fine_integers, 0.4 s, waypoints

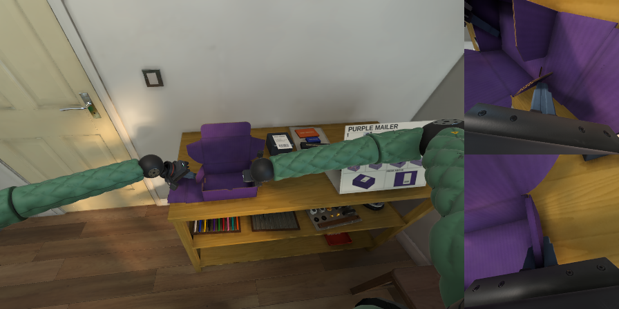R 653 -169 825, 53 -1 -85, -2 -100 0, 9. L 686 96 842, 29 -66 -70, 3 73 -68, 0. Camera 143 -8 1461, 73 -9 -68, -12 -99 0
65310,-16856,82529,30198,-243,8567,915,68641,9611,84232,-1080,26576,-10503,0

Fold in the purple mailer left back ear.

65426,-16962,82085,30101,-337,8868,694,67963,3436,84380,-622,26971,-5371,30
